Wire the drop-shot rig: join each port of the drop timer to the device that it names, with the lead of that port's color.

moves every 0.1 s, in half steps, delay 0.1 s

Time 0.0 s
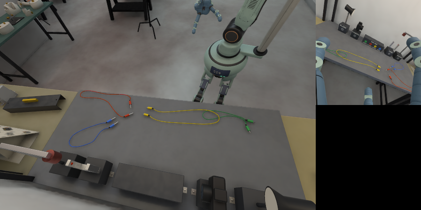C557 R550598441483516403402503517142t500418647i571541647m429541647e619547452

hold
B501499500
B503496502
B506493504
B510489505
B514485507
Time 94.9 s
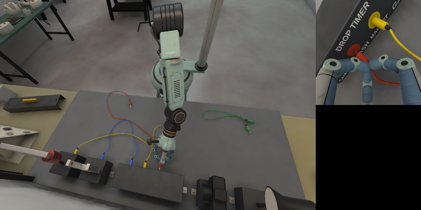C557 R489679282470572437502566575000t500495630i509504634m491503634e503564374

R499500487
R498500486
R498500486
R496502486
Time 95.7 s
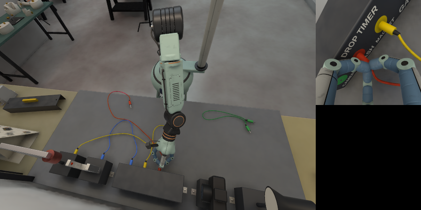C557 R489679279471572437502566575000t500496630i509504634m491504634e503565372

R494502476m525487477
R495502472
R493502468
R500504494500500500500
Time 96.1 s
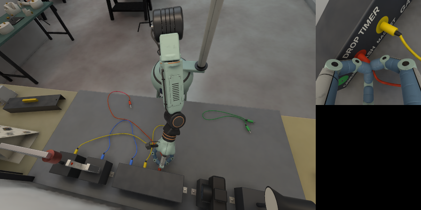C557 R489678278471572438502566575000t500498629i509506634m491506633e503566372

R498504496
hold
hold
hold
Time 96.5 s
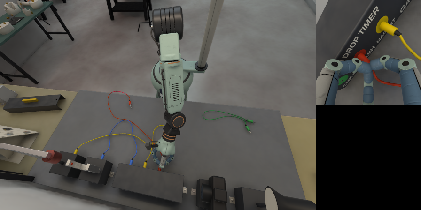C557 R489679278471573438502566575000t500498630i509506634m491505633e503565372

hold
R499502492498500501500
R498502496
R500502500i476486477m524486478
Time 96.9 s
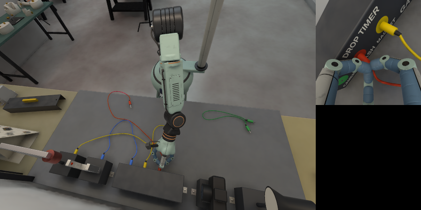C557 R489679278471572437502566575000t500497630i509506634m491505633e503565372

R500502500t500504495i483490484m517490485
R501500502t500491502i498499494m502499495
R501500502t500484503i510506498m491506498
R502498504t500483504i511508499m489509499
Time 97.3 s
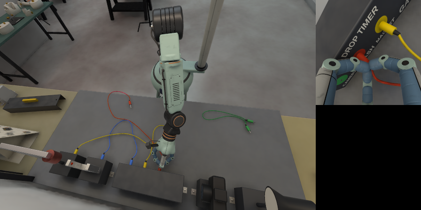C557 R488679279470572437502566575003t500492630i509504632m490503632e503565372

Rt500485504i512508501m488509501
Rt500494500i505503501m494504501
Rm498501501
hold
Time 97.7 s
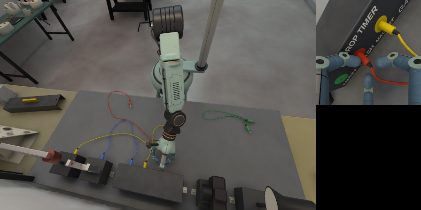C557 R489678279470572437502566575031t500477633i520512632m479512632e503564373

R500500500m501499500
R501494502
R505484507
R508472514
R509462522500498500500
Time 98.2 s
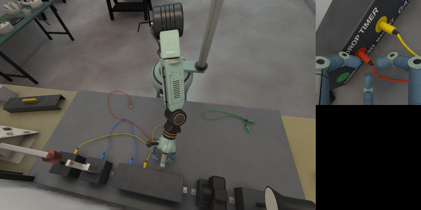C557 R489676280470572437502566575030t500477632i520512632m480511632e503563374

R499458539503492501500
R485458556507486501500
R470466573510482502500
R460476584514480503500
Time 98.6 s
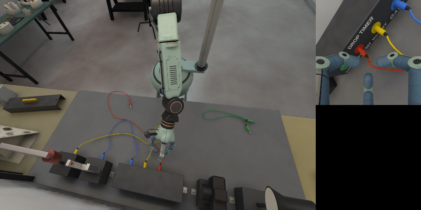C557 R488667290475573437496564577030t500477632i520512632m480511632e502556385

R455486589517478504500
R453492589517478504500
R451498590516478502500
R451502590516478502500
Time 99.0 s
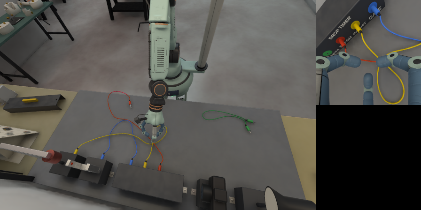C557 R478663309483580442481555581030t500477632i520512632m480511632e500549402

R449506591514476503500
R451508588513478501500
R449510589512478497500
R449510589510480498500
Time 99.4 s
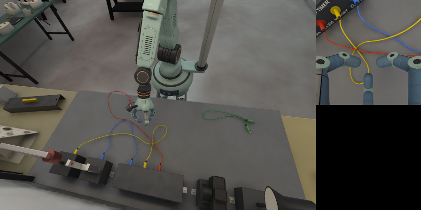C557 R468664329492585447466547581030t500477632i520512632m480511632e501546413

R449512589509482496500
R450512586507486495500
R450514586506490493500
R448514587503492492500
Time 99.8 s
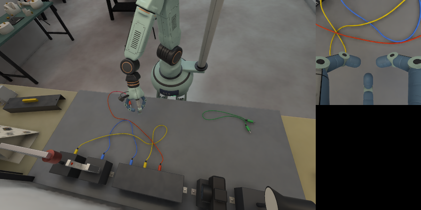C557 R457666348502587451458545578030t500477632i520512632m480511632e502546415

R447518590502494488500
R448522587498498486500
R448526587496502484500
R449530585493504483500
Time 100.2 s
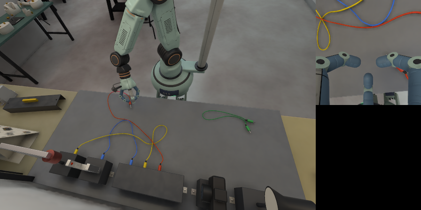C557 R446669367512585449459551576030t500477632i520512632m480511632e494547411

R455532573493506483500
R464534559494506485500
R476534536495502487500
R487532516497498488500
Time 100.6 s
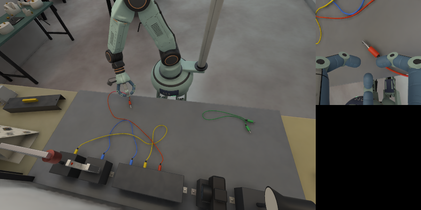C557 R437676381519580443468560574030t500477632i520512632m480511632e475551411

R493520505
hold
hold
hold
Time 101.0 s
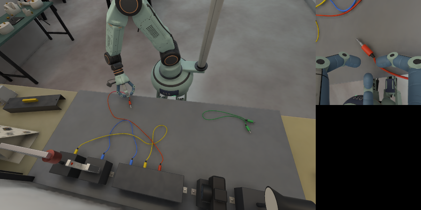C557 R436679383523579443470561573030t500477632i520512632m480511632e466555412

R501508482500508500500
R503518466500512500500t500505500i496498500m504498500
R505524470500508500500
R504526483i496498500m504498500
